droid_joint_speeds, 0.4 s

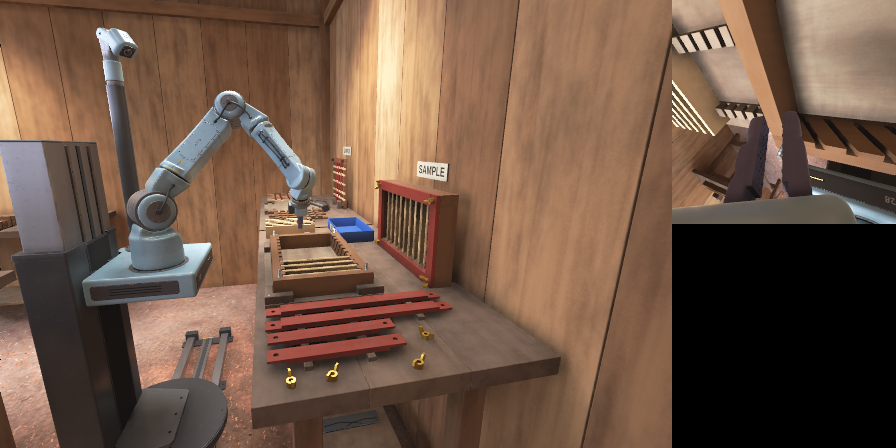R joints -32 37 -41 114 42 67 114, 517 96 117, 0 40 -92, 0 -92 -40, 14. Torso joints 498. Base. Camera 406 -1053 391, 20 95 -23, 98 -21 0

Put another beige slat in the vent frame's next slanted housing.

[-0.65, 0.05, -0.12, -0.12, 0.01, -0.21, 0.71, 0.80, 0.000, 0.000, 0.000, 0.000]
